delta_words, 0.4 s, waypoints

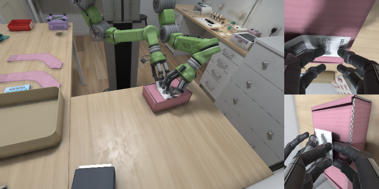R 147 472 572, 31 67 -68, -27 75 61, 0, tips 18 -5 146, 18 8 146, -18 7 146, -18 -5 146. L 169 471 501, -56 79 -26, 42 0 -91, 23, tips 18 18 146, 18 -20 146, -18 -19 146, -18 19 147. Base. Camera 566, 6 71 70, 100 -8 0

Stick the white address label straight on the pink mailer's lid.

R up 1 tipaway 0 open 4t500497500i500504501m500504500r500497500 L down 11 away 2 tipaway 0 close 1t501502501i500504502m500499499r500499500 B500500500
